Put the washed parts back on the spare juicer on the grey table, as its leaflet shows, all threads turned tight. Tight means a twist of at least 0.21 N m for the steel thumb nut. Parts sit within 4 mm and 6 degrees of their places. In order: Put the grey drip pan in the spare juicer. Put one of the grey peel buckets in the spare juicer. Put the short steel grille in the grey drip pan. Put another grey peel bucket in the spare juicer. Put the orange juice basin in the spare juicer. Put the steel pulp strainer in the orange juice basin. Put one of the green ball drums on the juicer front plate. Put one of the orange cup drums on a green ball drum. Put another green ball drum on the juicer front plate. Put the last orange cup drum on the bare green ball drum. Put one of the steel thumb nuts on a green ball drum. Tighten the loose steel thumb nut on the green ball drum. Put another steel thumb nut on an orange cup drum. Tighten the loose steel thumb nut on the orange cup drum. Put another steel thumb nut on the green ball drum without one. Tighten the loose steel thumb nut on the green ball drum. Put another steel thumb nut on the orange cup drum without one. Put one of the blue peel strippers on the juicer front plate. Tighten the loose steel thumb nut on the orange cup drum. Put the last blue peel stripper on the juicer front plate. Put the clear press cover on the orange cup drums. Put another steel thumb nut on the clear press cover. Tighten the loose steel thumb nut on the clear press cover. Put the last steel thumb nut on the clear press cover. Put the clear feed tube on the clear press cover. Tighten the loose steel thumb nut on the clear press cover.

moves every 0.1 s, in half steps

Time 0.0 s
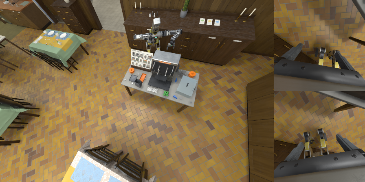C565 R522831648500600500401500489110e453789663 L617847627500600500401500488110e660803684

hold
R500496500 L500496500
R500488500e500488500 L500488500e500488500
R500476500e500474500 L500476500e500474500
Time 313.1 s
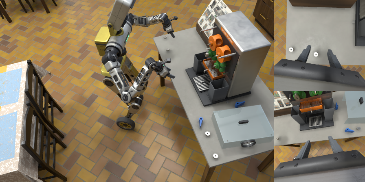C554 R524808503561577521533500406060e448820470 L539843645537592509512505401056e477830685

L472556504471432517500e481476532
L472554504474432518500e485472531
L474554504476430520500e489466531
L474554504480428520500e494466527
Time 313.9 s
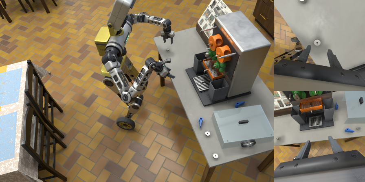C554 R524808503561577521533500406060e448820470 L527867647503600501592497462056e471826692

L492566501499476506500
L496558500500490504500
L498542500
L500524500
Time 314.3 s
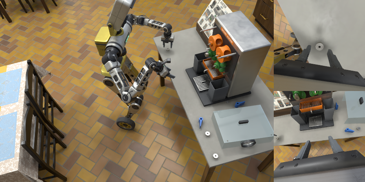C554 R524808503561577521533500406060e448820470 L526880647499600500596501473056e469830690

hold
hold
hold
hold
L500508500
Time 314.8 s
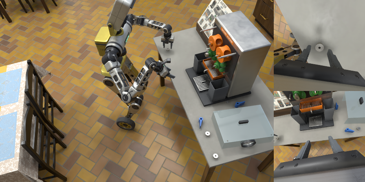C554 R524808503561577521533500406060e448820470 L526881647500600500596500472056e468831690

L500518500
L500526500
L500530500
L500524498
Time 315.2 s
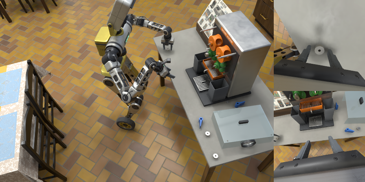C554 R524808503561577521533500406060e448820470 L526887647499600500596501472056e468832689

L500516500
hold
hold
L500500500500500500460
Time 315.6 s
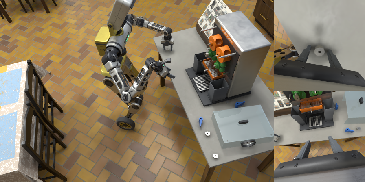C554 R524808503561577521533500406060e448820470 L526888647500600500596500472056e467833688

L500500500500500500460
L500500500500500500460
L500500500500500500469
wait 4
L500488500
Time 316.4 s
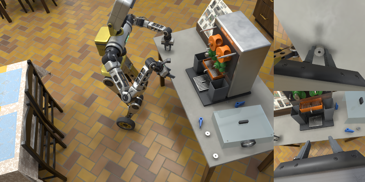C554 R524808503561577521533500406060e448820470 L526888647500600500596500472031e467833688

L500474498
L502448498500500498500
L503426494500500496500
L516416473503498488500
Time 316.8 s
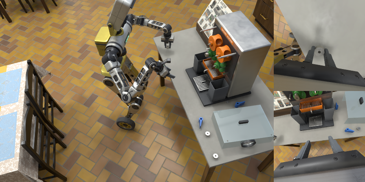C554 R524808503561577521533500406060e448820470 L526877646502600500596498472031e469830690

L528418449506496477500e545488488
L540424428507494469500e560492475
L547428416507492463500e571494460
L550430409506494459500e573504441
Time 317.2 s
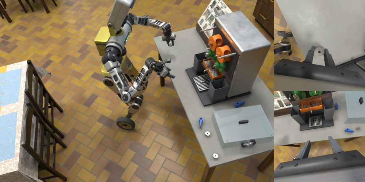C554 R524808503561577521533500406060e448820470 L534860631523597506595479476031e481829684

L550430409508494457500e570512424
L550428407508494457500e569512414
L550426407506494457500
L548428409504494457500
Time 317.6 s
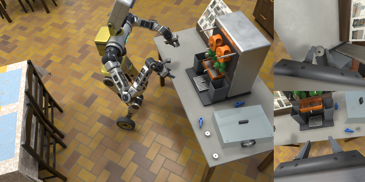C554 R524808503561577521533500406060e448820470 L546844611553584513584451478031e497830665

L548426409504496457500e565462422
L548426407506496457500e568440428
L548424409506496457500e555446421
L546424408504496457500
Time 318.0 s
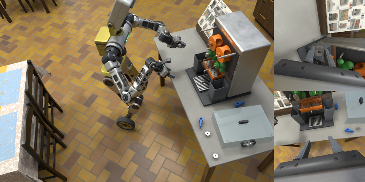C554 R524808503561577521533500406060e448820470 L556828591576562519565427478031e510821647

L544424408502498458500
L544424408502498458500
L544424408504498455500e504478409
L544424406504500455500e487498403
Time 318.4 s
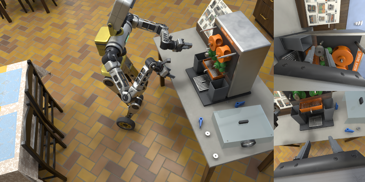C554 R524808503561577521533500406060e448820470 L566811570591533523538410478031e514814627

L542426408502500458500e475506402
L543432418503500462500e481488417
L546444434503500468500
L553464461502502480500
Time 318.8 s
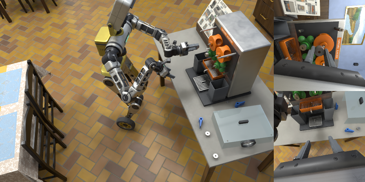C554 R524808503561577521533500406060e448820470 L575795552597505525511404476031e511810608

L553484487501502490500
L545498504
L533504509
L519506506
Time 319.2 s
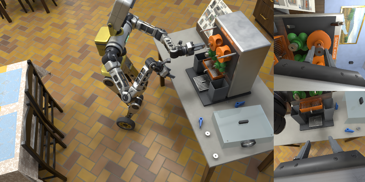C554 R524808503561577521533500406060e448820470 L585793551597500524506403475031e511807606

L506504503
hold
hold
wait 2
L502500500
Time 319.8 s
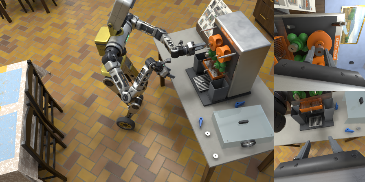C554 R524808503561577521533500406060e448820470 L585793551597500524506403475031e511807606

L504500500
L506498499
L506498499
L508498501500498500500
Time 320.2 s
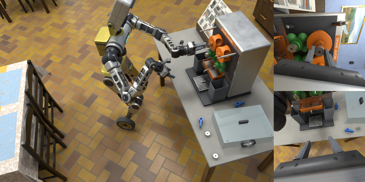C554 R524808503561577521533500406060e448820470 L587793551597500524506403475031e511807605

L508498501
L510498501
L512500501
L512500503
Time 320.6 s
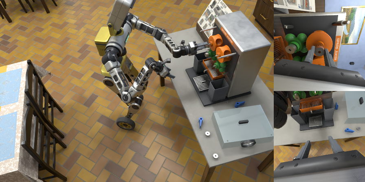C554 R524808503561577521533500406060e448820470 L589793552597500525507403475031e511806604

L512498503
L512498503
L512500503
L510500503
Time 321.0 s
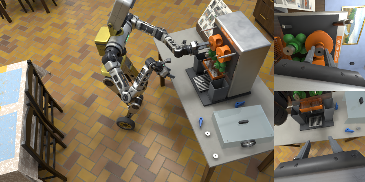C554 R524808503561577521533500406060e448820470 L592793552597500525507403475031e511805604

L506498501
hold
hold
L504500502539500511500
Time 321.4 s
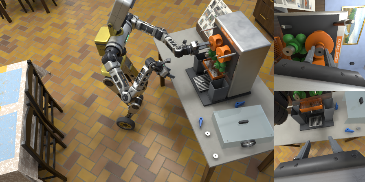C554 R524808503561577521533500406060e448820470 L592793552597500525508404472031e511805604

L502500504578500519500e511480509
L502500504597500526500
L502500504607500529500
L502500502611500528500e511468507
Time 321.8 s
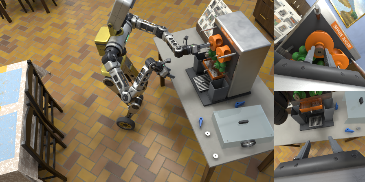C554 R524808503561577521533500406060e448820470 L592793552597500524522452415031e513801606

L502500502613500528500
L502500502613500528500
L502500502611500528500
L502500502611500528500
